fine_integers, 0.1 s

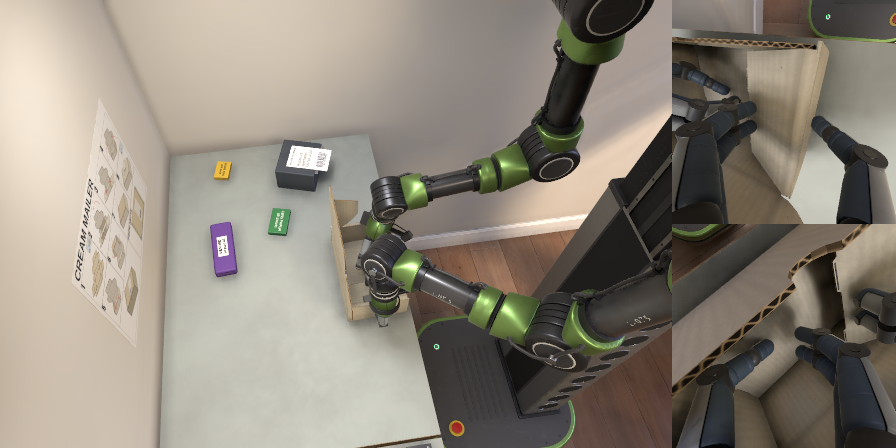R 408 -188 27, 33 39 -86, 34 80 49, 23, tips 0 -20 144, 12 20 147, -12 20 146. L 403 -73 53, 1 -39 -92, -3 92 -39, 60, tips 0 39 146, 12 -38 146, -12 -38 147. Base. Camera 549 434 1180, -6 -54 -84, -99 13 -1
40814,-18759,2732,6184,27479,6802,2257,0,-1977,14434,1151,2006,14687,-1152,1974,14635,40250,-7298,5281,-567,30720,-6228,5993,0,3907,14595,1152,-3795,14643,-1151,-3797,14659,0,0,0

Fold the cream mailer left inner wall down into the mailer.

40528,-18511,1498,6225,27516,6996,4829,0,-4534,14909,1152,2042,14697,-1151,2053,14707,40419,-7543,4767,-561,30949,-4976,5874,0,3799,14608,1151,-3846,14644,-1151,-3847,14660,1,-6,2
